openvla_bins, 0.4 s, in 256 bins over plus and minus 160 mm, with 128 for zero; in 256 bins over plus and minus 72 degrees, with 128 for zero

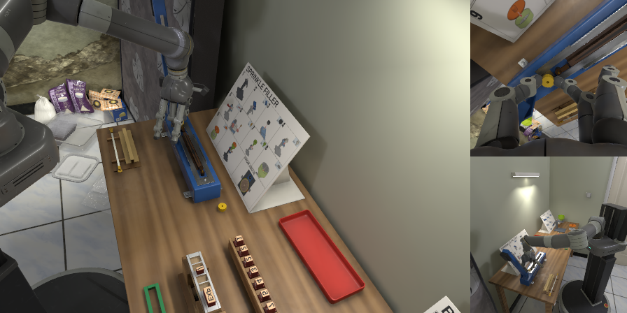R -190 -127 1276, -6 74 67, -34 62 -71, 19, tips 0 -24 176, 30 106 172, 0 18 177, -30 110 169. Base. Camera 868, 6 -74 -67

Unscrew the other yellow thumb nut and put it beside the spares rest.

128 125 126 128 127 126 6 128 129 128 128 127 129 128 128 128 128 123 131 128 128 128
